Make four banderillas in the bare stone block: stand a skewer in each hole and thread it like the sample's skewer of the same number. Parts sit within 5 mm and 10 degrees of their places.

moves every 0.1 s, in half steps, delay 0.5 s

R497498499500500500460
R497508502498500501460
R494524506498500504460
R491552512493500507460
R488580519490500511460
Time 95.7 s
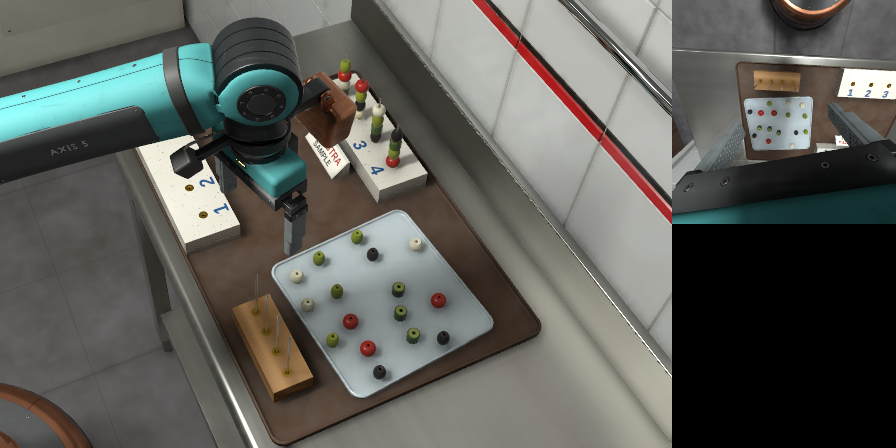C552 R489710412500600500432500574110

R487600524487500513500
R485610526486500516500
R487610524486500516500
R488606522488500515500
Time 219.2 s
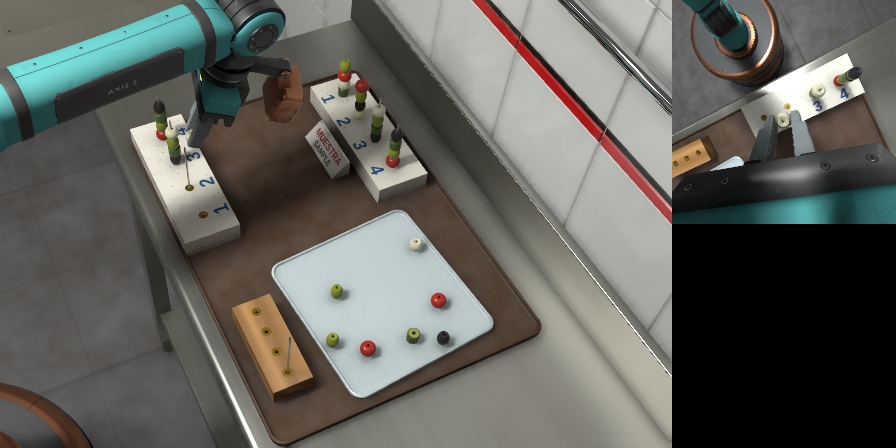C552 R459745476464593492478500598019

R497520499
R499530498
R497540499
R497554499
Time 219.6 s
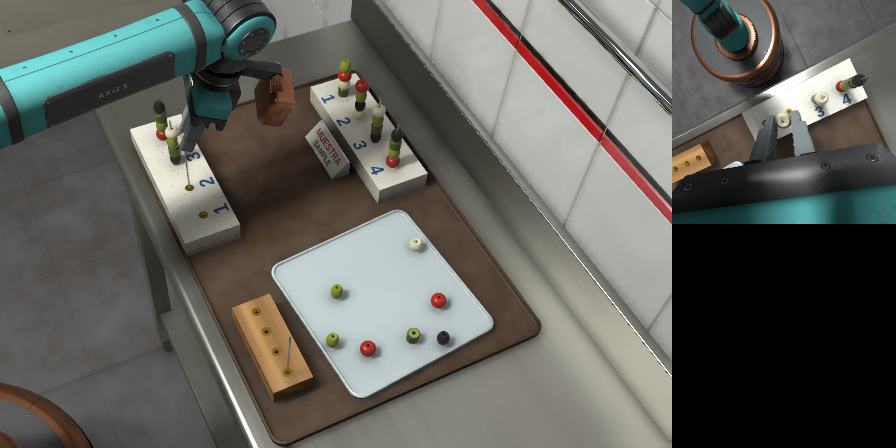C552 R456746475465593492478500598019

R498564501
R498572501
R498574501
R497564499
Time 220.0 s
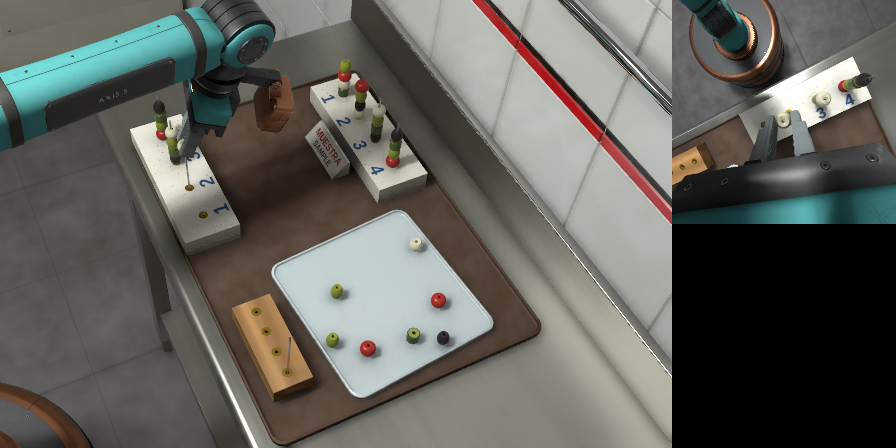C552 R456750475464593492478500598019

R497552499
R499536498501500497500
R499524498
hold
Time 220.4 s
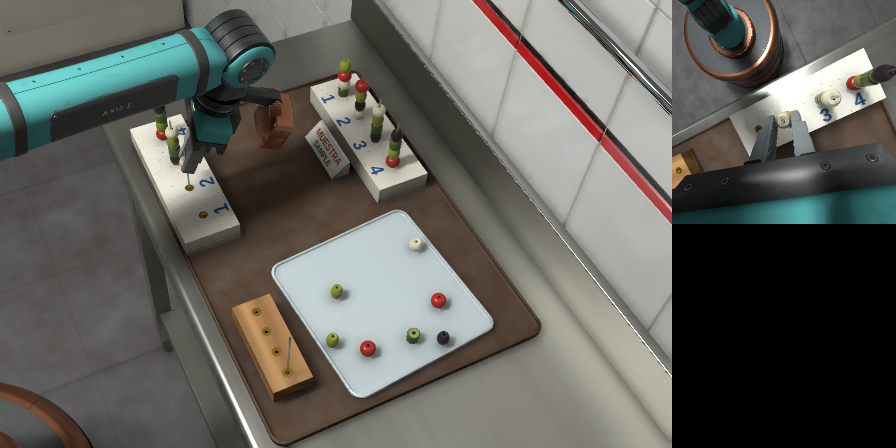C552 R456760476464593492478500598019

hold
hold
hold
R499498498500500500511
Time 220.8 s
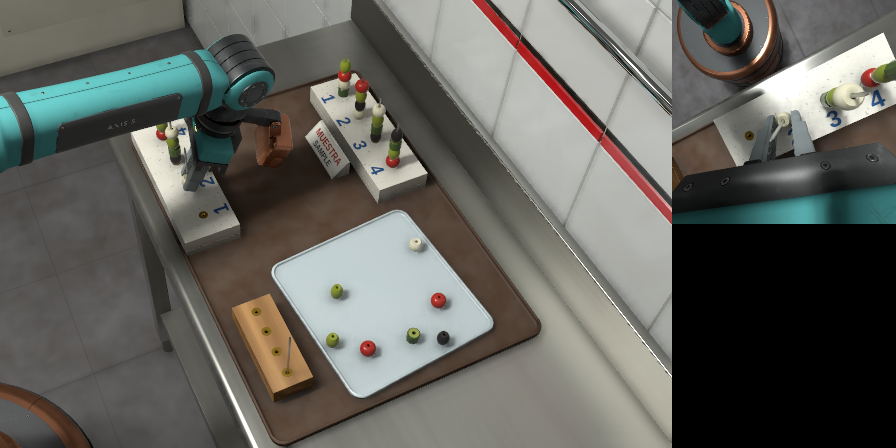C552 R456770476464593492478500598019

hold
hold
hold
R505490501
R519478505
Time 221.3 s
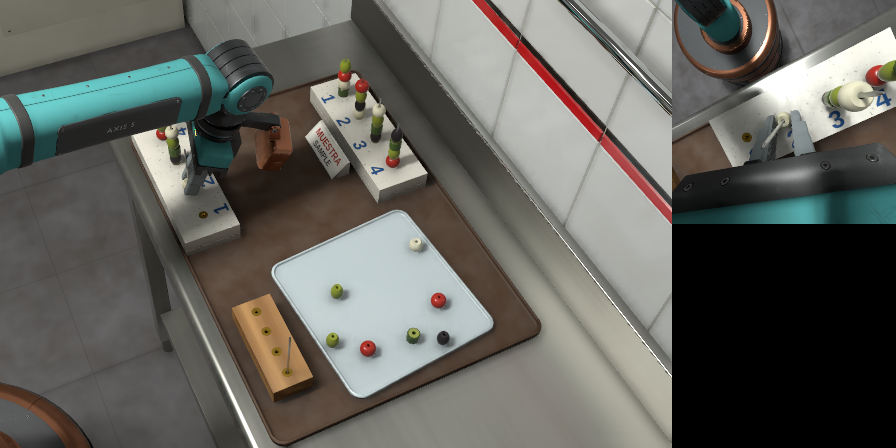C552 R456772476465593492478500598019

R540466504500502500500
R562456497500506500500
R585456481501514497500
R601466462501524497500
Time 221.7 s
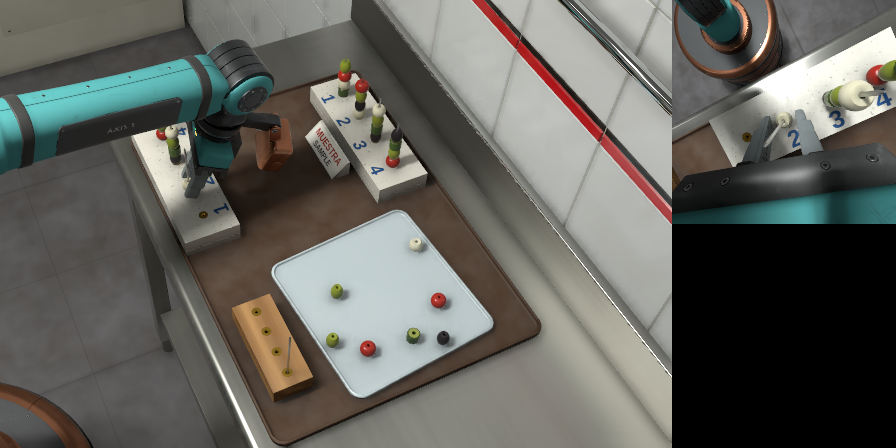C552 R456772475465593492478500598030

R612478441500532496500
R614488430500536496500
R614496426500538493500
R612500422500540493500
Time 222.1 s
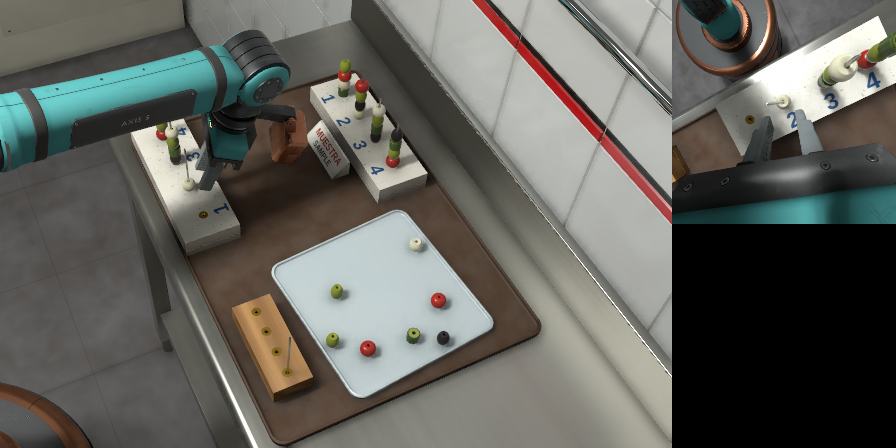C552 R464766476465593493480500598030

R612502419499542494500
R611504418499542494500
R610506416499542494497
R609508417498540492496
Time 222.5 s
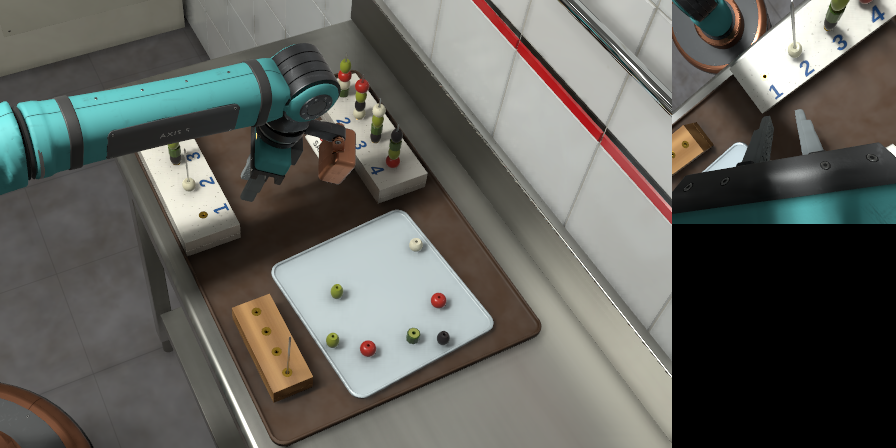C552 R482763467466594499498500600030

R609508417498542492500
R609508417496542493497
R608510415497542495500
R608510415497542495500
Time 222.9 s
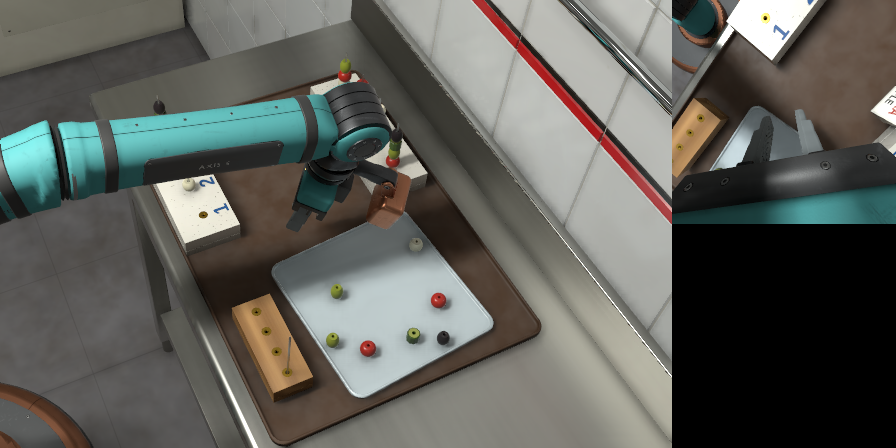C552 R501764453470595507522500598030

R608512415497542495500
R606512416496542493500
R605514419494540494500
R602518421494538494500
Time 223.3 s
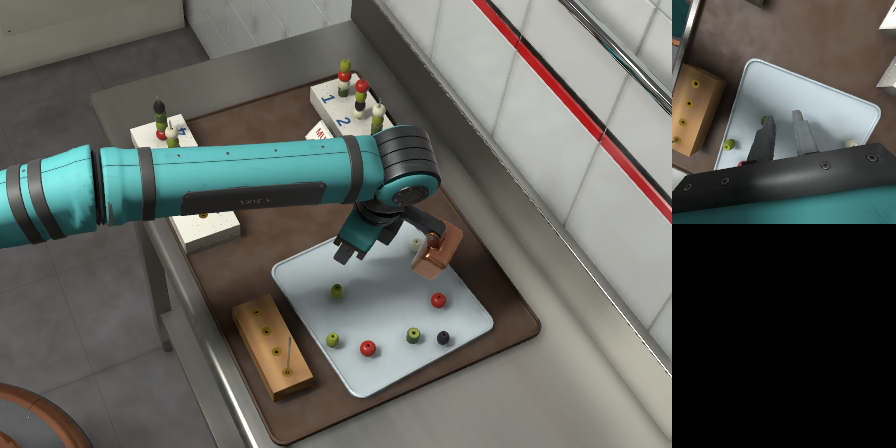C552 R520765439476596512545500589023

R588520432495534496500
R565520449498526497500
R538516470499516498500
R517508485
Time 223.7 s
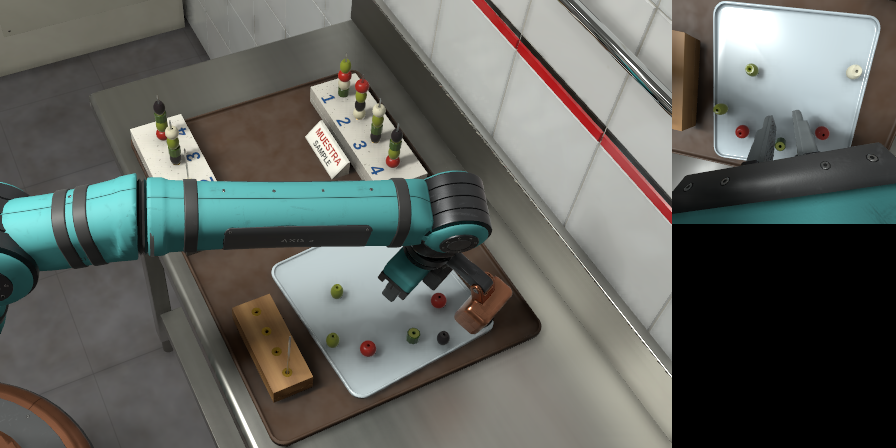C552 R538768425482597516565500576023

hold
hold
R497496499499500498500
hold
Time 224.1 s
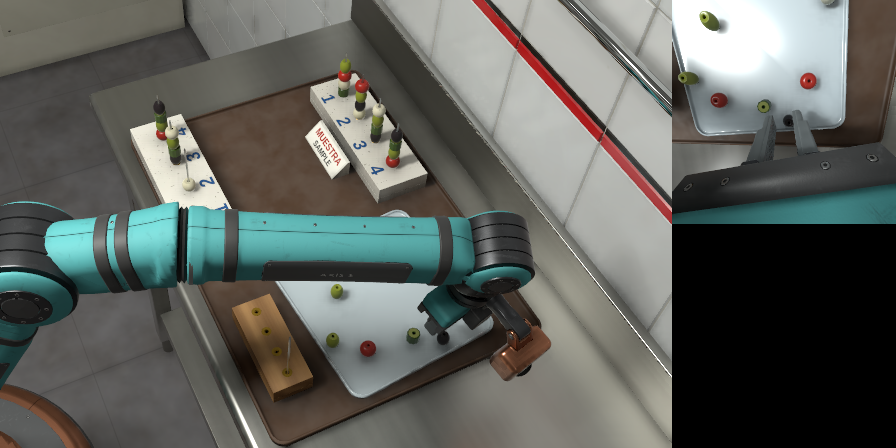C552 R553771415486598517578500563023

hold
hold
hold
R497496502
hold
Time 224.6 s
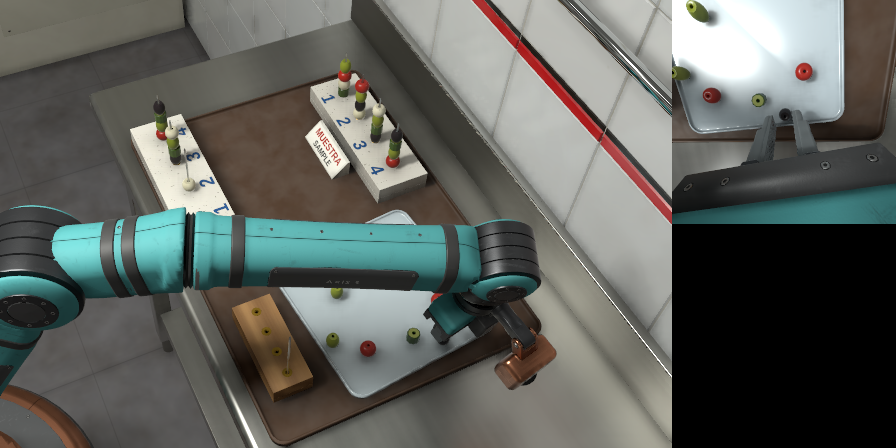C552 R554772413487598517579500561023

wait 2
R497512499
R499526498
R499536498
R498534501
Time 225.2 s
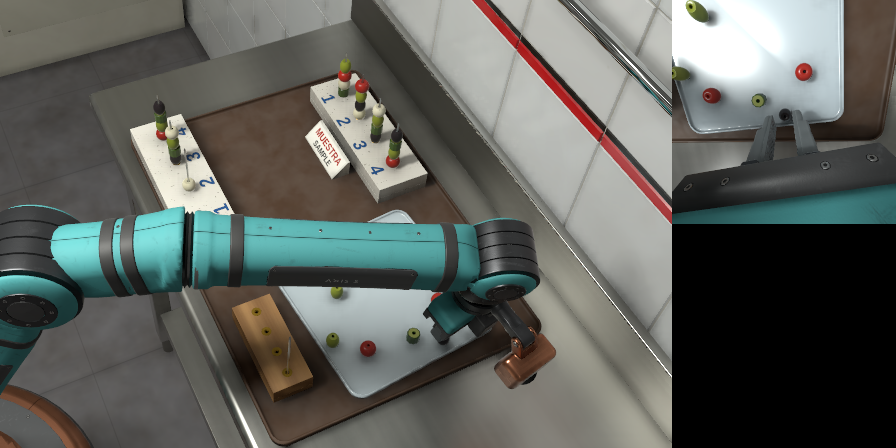C552 R554772414487598516579500561023

R498522501
hold
hold
R497498499500500500497
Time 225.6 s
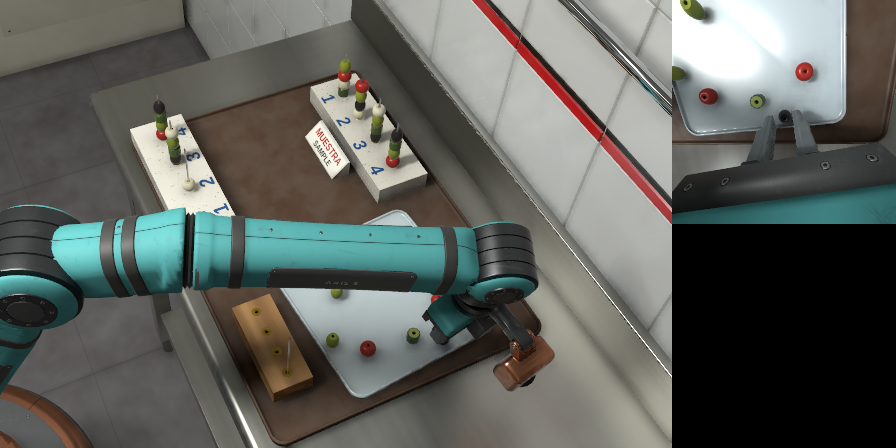C552 R554775414487598516579500561023

hold
R497496499500500500497
hold
R497496499500500500497
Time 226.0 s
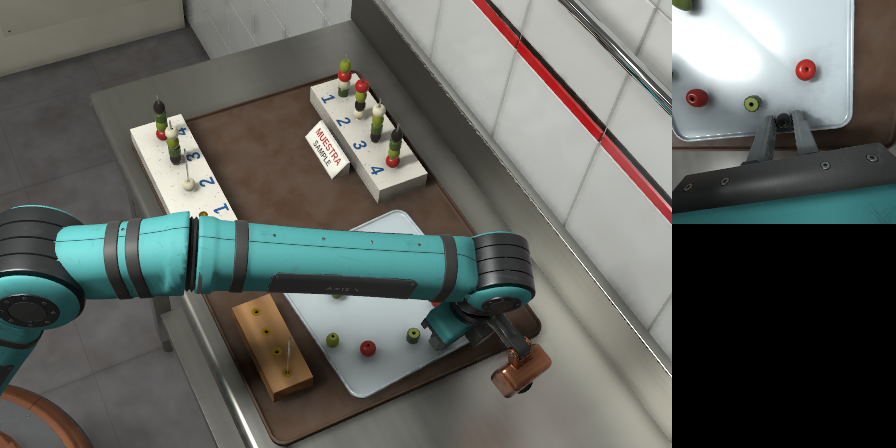C552 R554779414487598516579500561023

hold
hold
hold
R490478506500498500500
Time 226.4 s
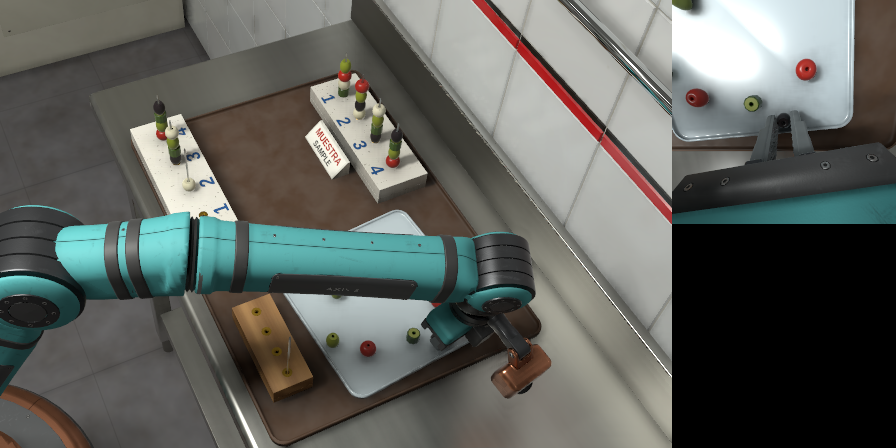C552 R554779414487598517579500561018

R480458513500494500500
R452436529499486498500
R427430545499478498500
R407432559500472500500
R397438565500468500500
R394448567500466500500
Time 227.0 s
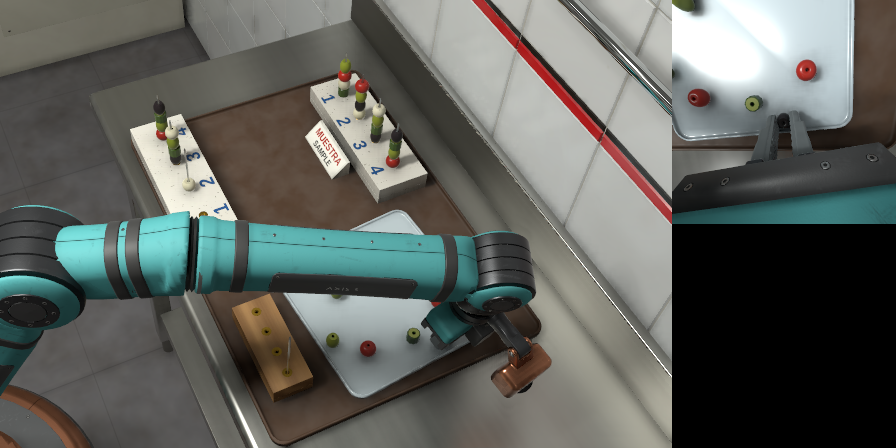C552 R554778414487598516579500562016

R387454569500466500500
R386458570501466502500
R386462570501466502500
R387464572501466502500
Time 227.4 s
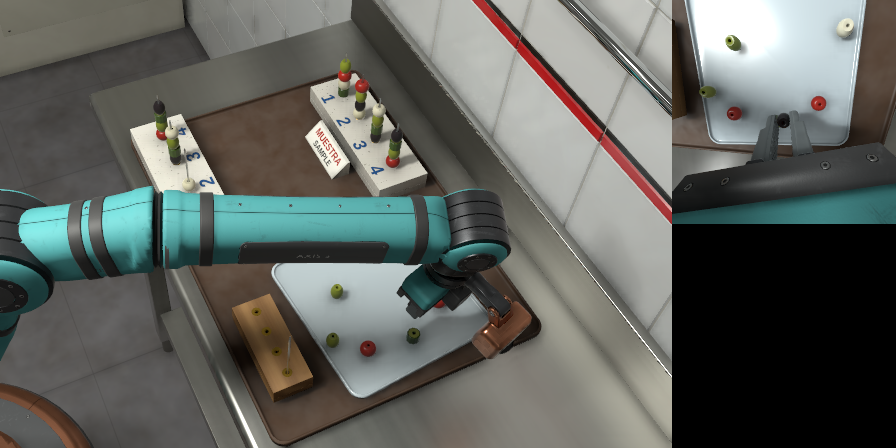C552 R542767421485598514571500571016

R387466572500466500500
R387468572500464500500
R386470570500464500500
R384470571503464501500
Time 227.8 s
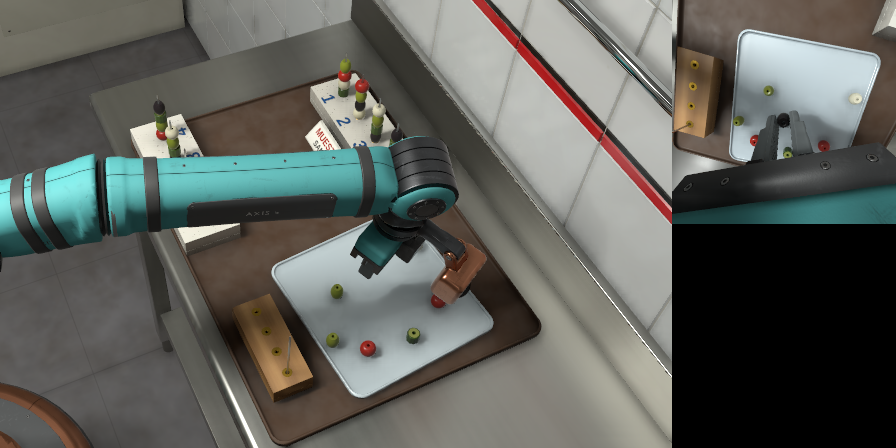C552 R524760433483598511555500583016

R385470573503466501500
R385470573501466502500
R385470573500466500500
R387472572500466500500
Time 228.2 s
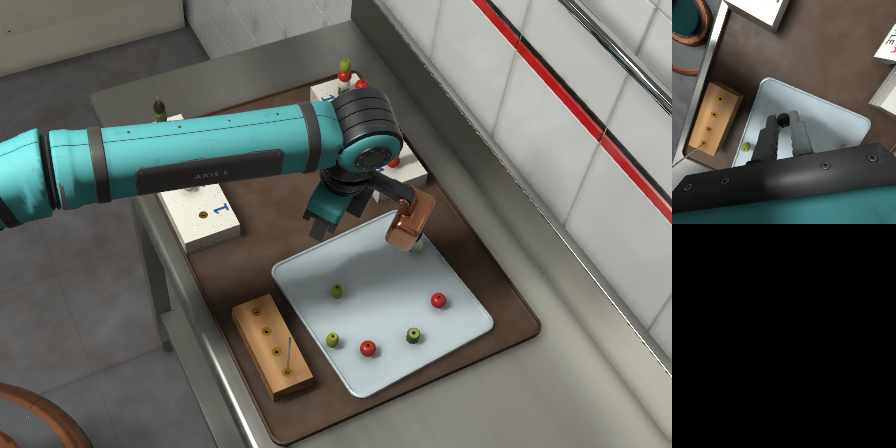C552 R506755445481598507537501593016

R386470570500466500500
R389472568500466500500
R396476564501468502500
R416480551501474502500
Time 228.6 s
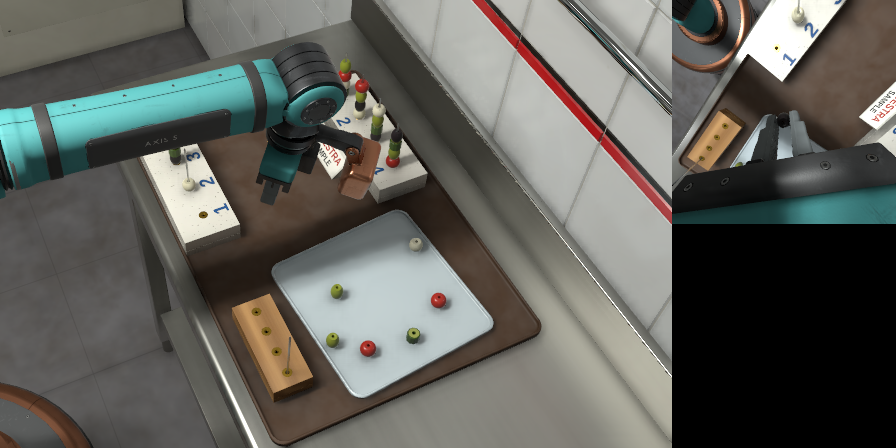C552 R487750457479598503517500598016

R439486538501482502500
R466492521
hold
hold
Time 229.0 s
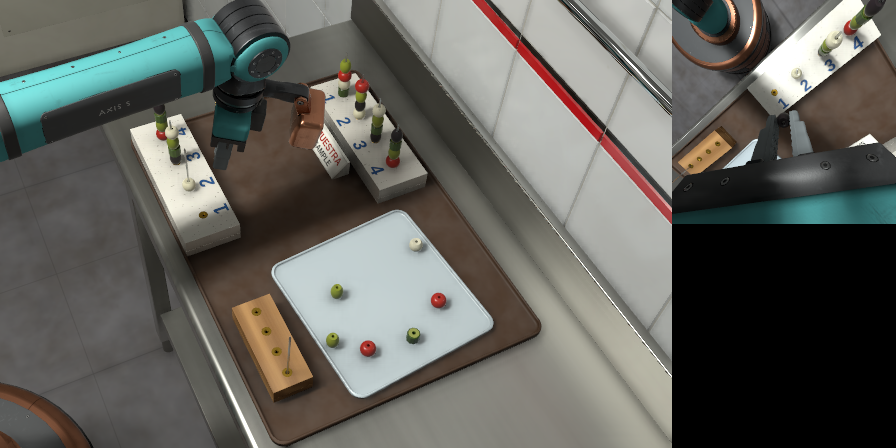C552 R468746469480598499497501600016

R497498499
hold
hold
hold
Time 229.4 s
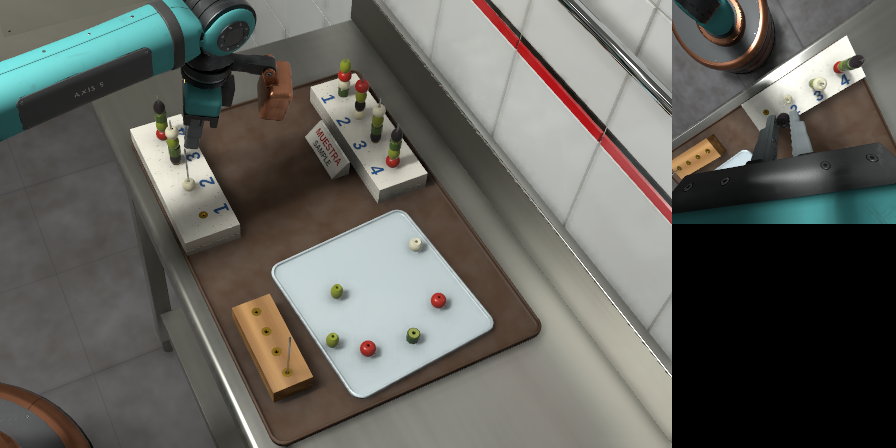C552 R459744475479598497487501599016

hold
R499498498
R499498498502498499500
hold
hold
R499498498500500500500
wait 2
R492500498
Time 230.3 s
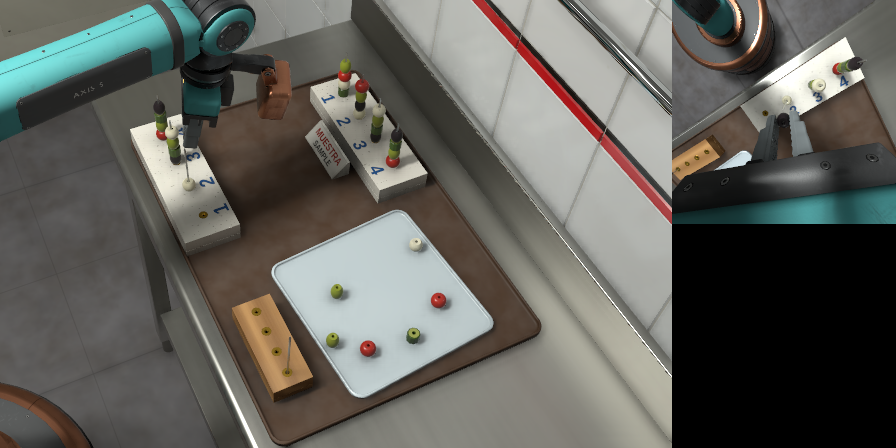C552 R459744475479598497487500599016

R486502497
R484504496
R486506497
R492510498
R496512500
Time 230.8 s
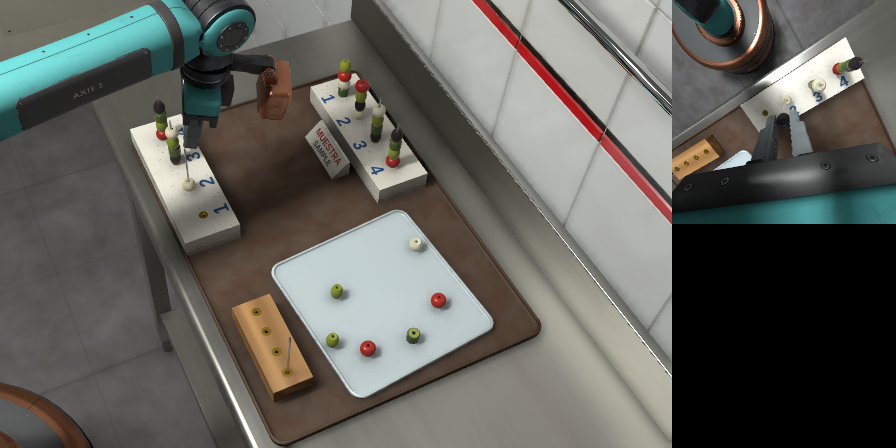C552 R459744475479598497487500599016

R497516499
R497520499
R497526499
R498534501
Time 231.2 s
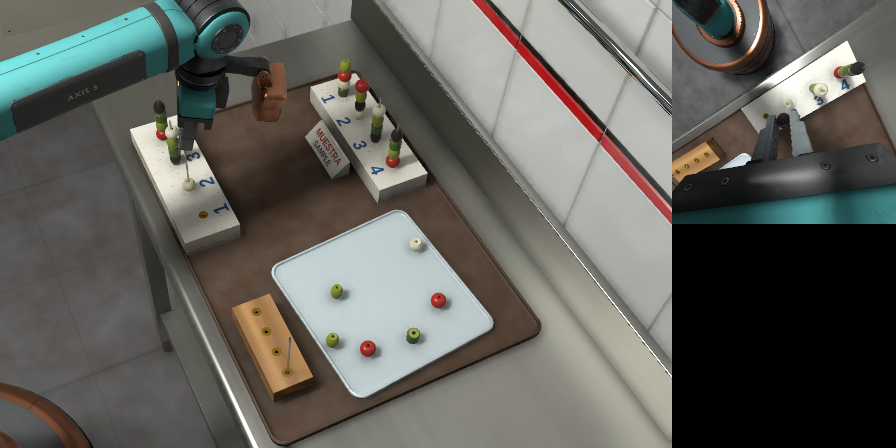C552 R457745475479598497487500599016

R498544501
R497552502
R497556502
R497558502
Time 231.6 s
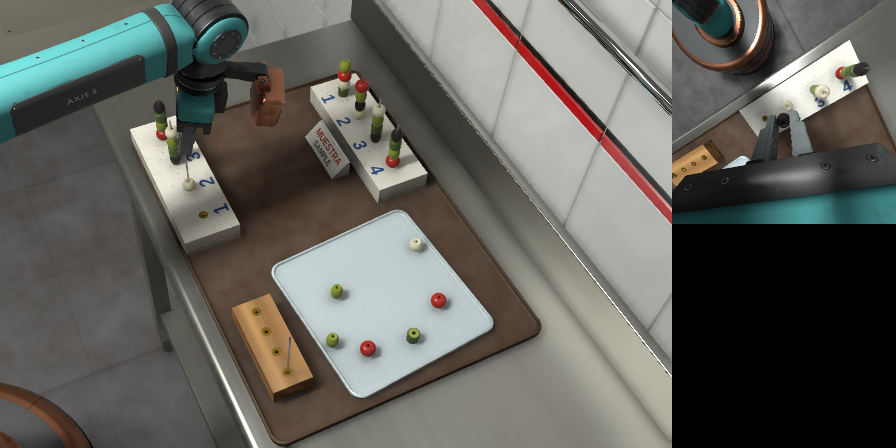C552 R456748475479598497487500599016

R498552501
R498542501
R498528501
R498518501
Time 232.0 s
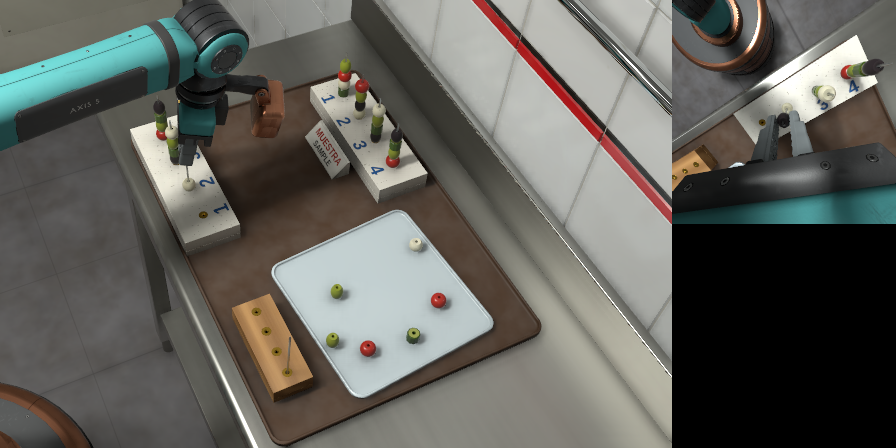C552 R456755475479598497487500599016

hold
hold
hold
hold
